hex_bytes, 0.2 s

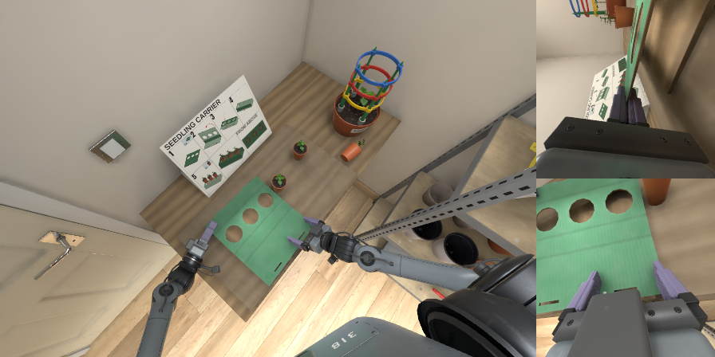R 122 911 143, -63 67 39, 65 17 74, 94. L -203 871 155, 41 11 91, -25 97 -1, 7. Base. Head -28 69. Camera 959, 0 93 36, 100 0 0

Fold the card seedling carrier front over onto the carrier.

7ED7F98227CF7FB7D900080E7577F88A07F59A8FEB800800800800800
